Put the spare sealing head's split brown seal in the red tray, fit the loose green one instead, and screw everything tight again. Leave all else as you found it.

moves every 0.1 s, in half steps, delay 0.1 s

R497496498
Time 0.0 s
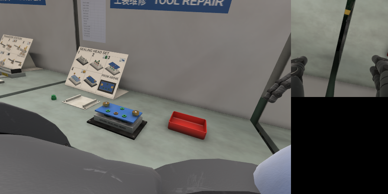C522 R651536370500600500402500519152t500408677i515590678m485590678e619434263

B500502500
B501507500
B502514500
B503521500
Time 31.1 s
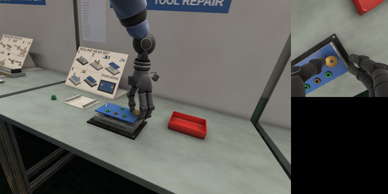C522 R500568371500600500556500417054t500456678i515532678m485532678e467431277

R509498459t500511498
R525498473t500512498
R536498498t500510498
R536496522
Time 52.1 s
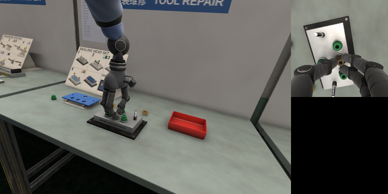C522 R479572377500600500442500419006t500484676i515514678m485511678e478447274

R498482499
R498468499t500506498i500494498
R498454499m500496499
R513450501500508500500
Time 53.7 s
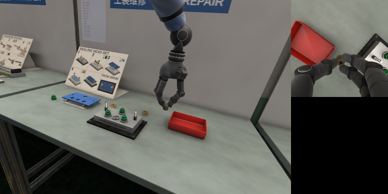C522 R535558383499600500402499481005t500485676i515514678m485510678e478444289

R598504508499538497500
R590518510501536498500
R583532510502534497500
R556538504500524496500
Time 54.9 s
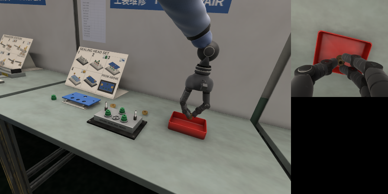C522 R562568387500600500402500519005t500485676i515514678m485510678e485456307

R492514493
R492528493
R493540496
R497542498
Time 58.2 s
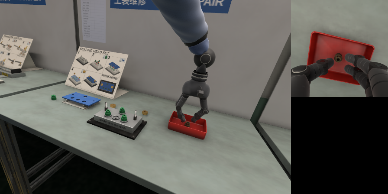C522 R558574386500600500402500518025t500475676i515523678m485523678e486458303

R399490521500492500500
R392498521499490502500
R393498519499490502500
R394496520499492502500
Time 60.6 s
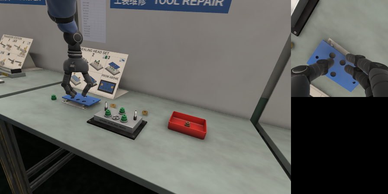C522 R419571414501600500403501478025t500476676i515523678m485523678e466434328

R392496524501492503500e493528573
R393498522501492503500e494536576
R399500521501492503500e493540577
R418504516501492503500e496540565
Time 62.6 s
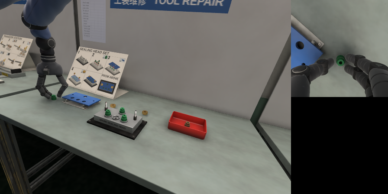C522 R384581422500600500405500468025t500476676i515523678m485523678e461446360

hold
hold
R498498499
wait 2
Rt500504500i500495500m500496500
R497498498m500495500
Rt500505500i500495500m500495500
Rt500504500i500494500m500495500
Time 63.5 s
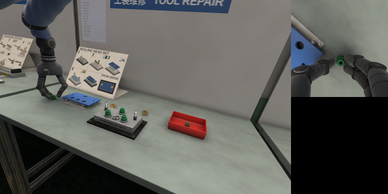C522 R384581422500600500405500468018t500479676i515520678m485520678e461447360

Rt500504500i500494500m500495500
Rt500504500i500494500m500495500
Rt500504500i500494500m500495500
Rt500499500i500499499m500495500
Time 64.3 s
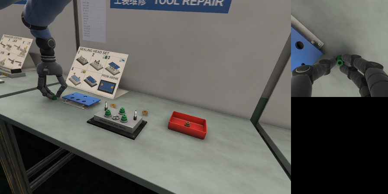C522 R384581422500600500405500468009t500481677i515514678m485511679e461447360

Rt500510497i500493498m500495497
Rt500507498i500495499m500496498
hold
R498490499t500507498i500494498m500496498
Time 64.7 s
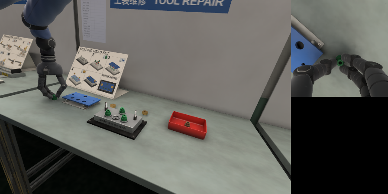C522 R384581422500600500405500468006t500483677i515513678m485511678e461447360

R498480499t500507497m500495498
R500454496500498500500t500505498i500495498m500497499e506490478
R507430492e510480460
R525422485500494500500t500505498i500494498e515478441
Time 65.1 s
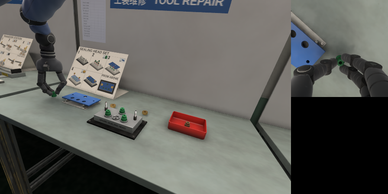C522 R385574422500600500406500467006t500483676i515513678m485511678e461445357

R544430478500490500500t500506497m500496498e525486428
R565456467498488499500t500507497i500493497m500495498e541506424
R581482458499486497500e552524422
R588496455499484497500e556534419
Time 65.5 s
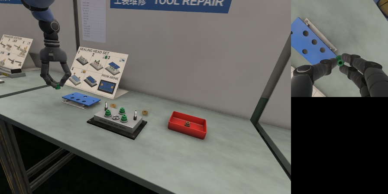C522 R397562416499600500409500460006t500483676i515513678m485510678e467442341

R588498455498482499500
R588498455498482499500
R588498455499484497500
R589498453499484497500e545550422
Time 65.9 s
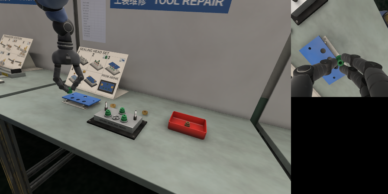C522 R417562406499600501415499448006t500483676i515513678m485510678e479450322

R591498454499484497500e544558424
R590498456499484497500e537560427
R588498455498482496500e534560429
R579498459498484496500e520540435
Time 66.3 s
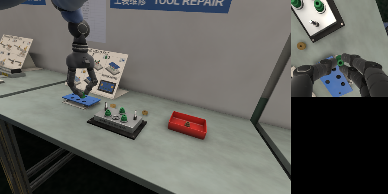C522 R437562397498600501422499437005t500483676i515513678m485510678e489462303

R571498464498486496500e507512439
R568498464499488495500e498498441
R568498464499488497500e497498440
R574496463499486497500e495498439
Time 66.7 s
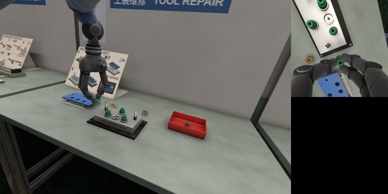C522 R453562389499600501429500429005t500483676i515513678m485510678e491468289

R577496462499486497500e493498442
R578498460499486497500e488492446
R574504463498486496500e481472454
R566510468499488495500e472452462
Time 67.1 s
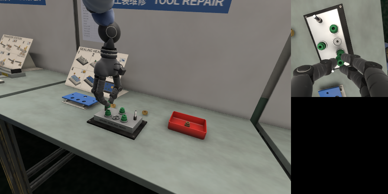C522 R470562381498600501438499422005t500483676i515513678m485510678e490467275

R545520476500492496500e470448477
R519526488e477458495
R504520498e488474504
hold
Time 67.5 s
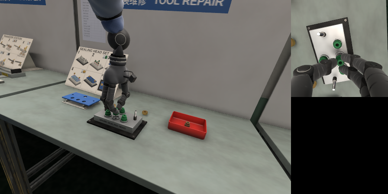C522 R478568377500600500442500419005t500483676i515512678m485510678e484457271

Rt500506498m500497499
R498496496t500505498m500498499
hold
R497498498e499498502
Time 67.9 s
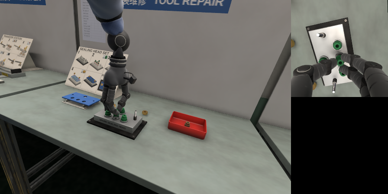C522 R479568377500600500441500419006t500483676i515512678m485510678e483455270

R495500497e493488503
R496502495e491482504
R497504498e491482504
R497504498500482500500e492488505
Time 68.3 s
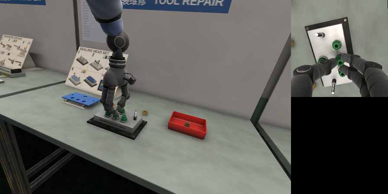C522 R478569376500600500441500419006t500483676i515512678m485511678e481452271

R498504499500456500500
R498504499500436500500
R497502498500426500500t500506498i500493497m500497499
R497500498500456500500t500507498i500492497
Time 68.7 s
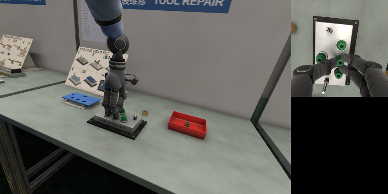C522 R478571376500600500475500403006t500483676i515512678m485510678e479448273

R497500498502508501500m500496499
R498500499503546499500t500506498i500493497m500497499
R498500499501562498500t500505498m500498499
R497500498500556500500t500506498m500497499
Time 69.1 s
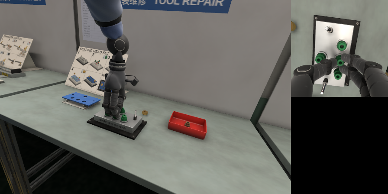C522 R478571376500600501465501406006t500483677i515512678m485510678e480449272

R497500498500540500500i500492497
R498500499500522500500t500508497
R497500501500510500500
hold
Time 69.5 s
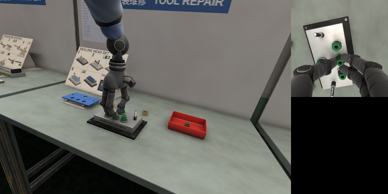C522 R478572376500600500442500419006t500483677i515512678m485510678e481451272

hold
R497500498t500507497
R497500498500498500500t500503499i500496499m500499500
R497498498t500499500i500501500m500501500
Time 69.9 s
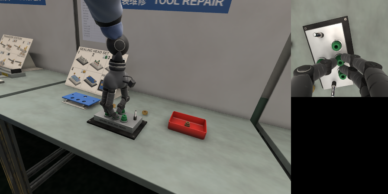C522 R478572376500600500441500419005t500483676i515512678m485510678e481451272

Rt500498500i500502500m500502500
Rt500497500i500503500m500503500
Rt500496500i500505500m500505500
Rt500493500i500509500m500511500
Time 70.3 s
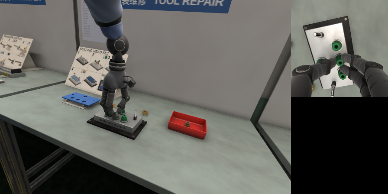C522 R478572376500600500441500419010t500481677i515514678m485512678e481451272

hold
Rt500498500
Rt500501500
hold
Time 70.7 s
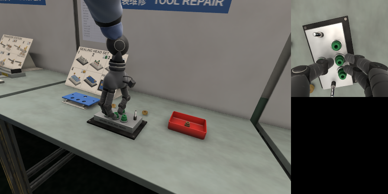C522 R478572376500600500442500419024t500476677i515522678m485522678e481451272

R498490499
R498478499
R497470498
R497468498
R498476499
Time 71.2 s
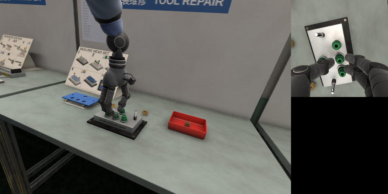C522 R478568376500600500442500419023t500477677i515522678m485522678e480450271

hold
hold
hold
R495496501t500499500i500501500m500501500
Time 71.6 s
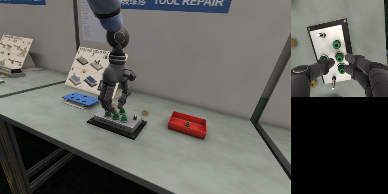C522 R478566376500600500442500419023t500477677i515522678m485522678e479448271

R481496512500498500500t500490500i500510500m500509500
R466496526500496500500t500482500i500518500m500518500
R446498542500494500500t500475500i500525500m500525500e501486549
R430498554500490500500t500473500i500527500m500528500
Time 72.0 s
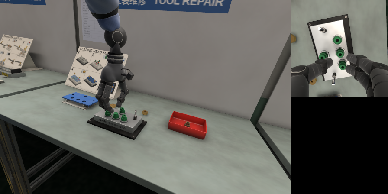C522 R475566379500600500443500418038t500469677i515530678m485529678e479447274

R422496560500490500500t500475500i500525500m500526500
R419496561502490501500i500517500m500517500
R418496562502490501500
R420496564502490501500
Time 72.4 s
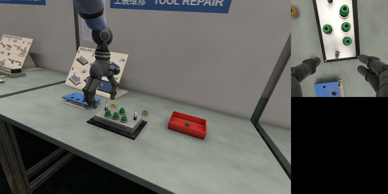C522 R458566392501600499449500414098t500439677i515559678m485560678e476441291

R418496565503488502500
R420496564503488502500
R421496562502490501500
R420500564502490501500
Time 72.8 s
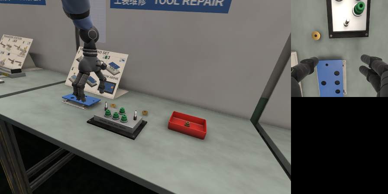C522 R441566406501600499457500410103t500436677i515562678m485562678e470434310

R422508560503490502500e490512578
R429518555502490504500e507534574
R451526538e510534557
R471530520502498501500e517536538
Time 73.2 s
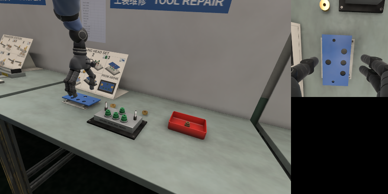C522 R424569420501600499464500407103t500436677i515562678m485562678e465433330

R487516506e518530516
hold
R498496499
hold
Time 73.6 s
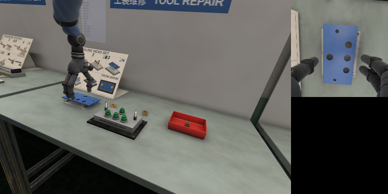C522 R421573423500600500464500407103t500436677i515562678m485562678e466438335

R498500499
R500510500
R500524500
R500534500
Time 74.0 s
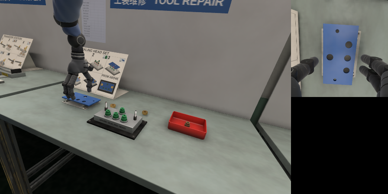C522 R421574423500600500464500407103t500436677i515562678m485562678e467438335

R498534499
R498520499
hold
hold
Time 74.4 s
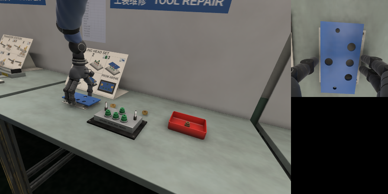C522 R421581423500600500464500407103t500436677i515562678m485562678e468441339

hold
Rt500506500i500496500m500496500
Rt500514500i500488500m500488500
R497498498i500488500
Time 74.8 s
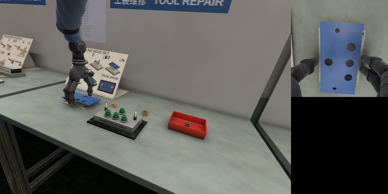C522 R421581423500600500464500407102t500437677i515562678m485562678e468441339

Rt500508500i500488500m500488500
R497496498t500507500i500493500m500493500
Rt500522498i500483499m500483499
Rt500534494i500475497m500475497
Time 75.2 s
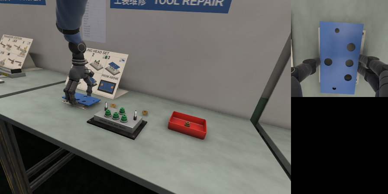C522 R421581423500600500464500407090t500442677i515555678m485555678e468441339

R498490499
R499478497t500536493i500471496m500471496
R501452494
R510428487
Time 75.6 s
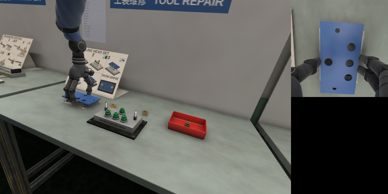C522 R421578423500600500464500407087t500445677i515554678m485555678e468440338

R533420473
R555428459e525498417
R572452447
R582474442
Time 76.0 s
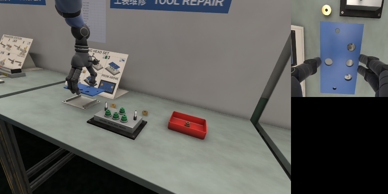C522 R430563416500600501465501407087t500445677i515554678m485555678e470437322

R585488441
R586494440
R588496436
R586496435
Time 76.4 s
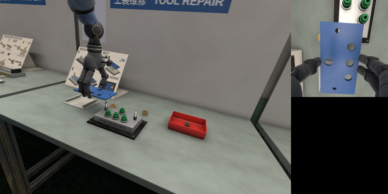C522 R450561403499600501465500406087t500445677i515554678m485555678e478443303

R585496437
R581498439e512526435
R579500443e483482443
R575498445e468458453
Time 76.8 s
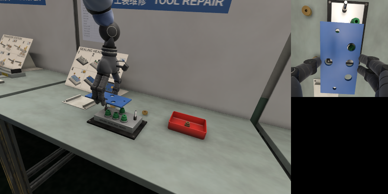C522 R469562390499600501465500406087t500445677i515554678m485555678e483451284

R556500457e481476465
R535506472
R517506487
hold
